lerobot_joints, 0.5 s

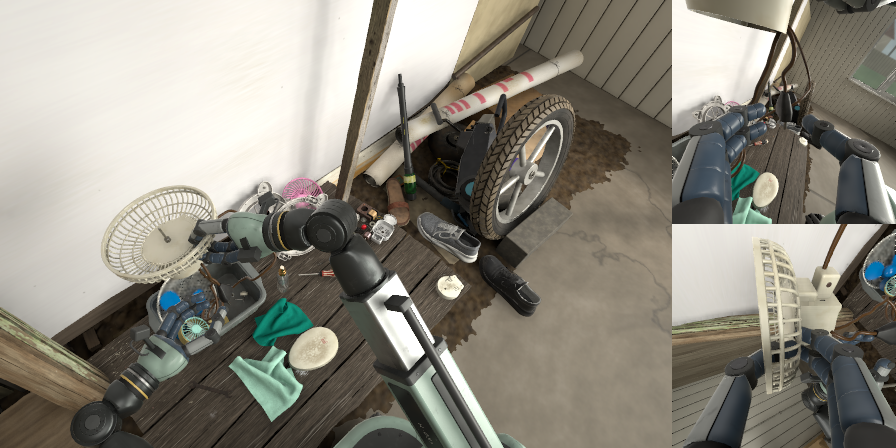R joints 0 128 108 35 -74 150, 639 -34 738, 70 55 -46, -36 -28 -89, 0, tips 0 7 138, 12 21 150, -12 19 150. L joints 7 99 81 85 -85 32, 599 -3 584, 23 -97 -8, -89 -25 39, 40, tips 0 29 145, 12 -28 147, -12 -27 146. Torso joints 19. Camera 250 83 1340, 36 -43 -82, -68 -72 8
{"right_j1.pos": -0.3, "right_j2.pos": 127.6, "right_j3.pos": 107.6, "right_j4.pos": 34.7, "right_j5.pos": -73.9, "right_j6.pos": 149.7, "right_grip.pos": 0, "right_thumb_x.pos": 0.0, "right_thumb_y.pos": 7.0, "right_thumb_z.pos": 137.8, "right_index_x.pos": 11.5, "right_index_y.pos": 20.6, "right_index_z.pos": 149.9, "right_middle_x.pos": -11.5, "right_middle_y.pos": 18.9, "right_middle_z.pos": 149.8, "left_j1.pos": 7.4, "left_j2.pos": 98.6, "left_j3.pos": 81.3, "left_j4.pos": 84.6, "left_j5.pos": -84.6, "left_j6.pos": 31.8, "left_grip.pos": 31, "left_thumb_x.pos": 0.0, "left_thumb_y.pos": 29.1, "left_thumb_z.pos": 145.2, "left_index_x.pos": 11.5, "left_index_y.pos": -27.9, "left_index_z.pos": 146.7, "left_middle_x.pos": -11.5, "left_middle_y.pos": -27.2, "left_middle_z.pos": 146.4, "t1.pos": 19.5}

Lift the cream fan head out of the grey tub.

{"right_j1.pos": -0.2, "right_j2.pos": 127.6, "right_j3.pos": 106.2, "right_j4.pos": 34.9, "right_j5.pos": -73.5, "right_j6.pos": 149.4, "right_grip.pos": 0, "right_thumb_x.pos": 0.0, "right_thumb_y.pos": 31.8, "right_thumb_z.pos": 113.2, "right_index_x.pos": 11.5, "right_index_y.pos": -13.8, "right_index_z.pos": 134.3, "right_middle_x.pos": -11.5, "right_middle_y.pos": -13.3, "right_middle_z.pos": 135.6, "left_j1.pos": 3.8, "left_j2.pos": 98.3, "left_j3.pos": 85.1, "left_j4.pos": 84.2, "left_j5.pos": -81.0, "left_j6.pos": 31.9, "left_grip.pos": 32, "left_thumb_x.pos": 0.0, "left_thumb_y.pos": 29.2, "left_thumb_z.pos": 144.9, "left_index_x.pos": 11.5, "left_index_y.pos": -28.3, "left_index_z.pos": 146.1, "left_middle_x.pos": -11.5, "left_middle_y.pos": -27.7, "left_middle_z.pos": 146.5, "t1.pos": 19.7}
